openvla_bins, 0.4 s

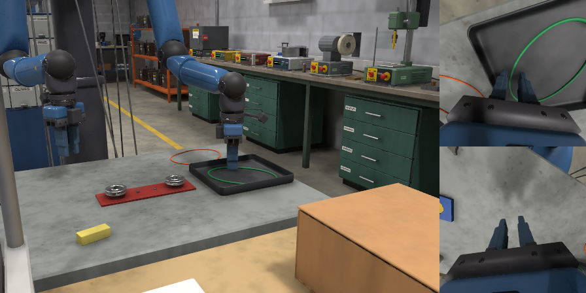R -401 10 1103, 0 96 27, 47 -24 85, 25. L 36 50 1189, 0 96 27, 3 27 -96, 25. Base. Camera 391, 0 -96 -27

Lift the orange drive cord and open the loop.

147 128 137 128 128 128 67 127 110 124 128 128 128 69 128 128 128
